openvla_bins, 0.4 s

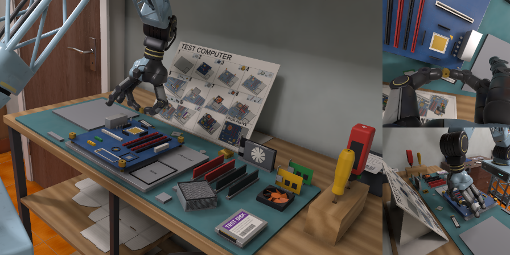R -161 -53 1204, -25 91 33, -89 -35 30, 14, tips 0 -20 157, 30 104 171, 0 17 160, -30 104 171. Base. Camera 514, 8 -92 -39

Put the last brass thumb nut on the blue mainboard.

102 128 148 130 121 125 0 128 128 128 128 128 128 128 128 128 128 128 128 128 128 128
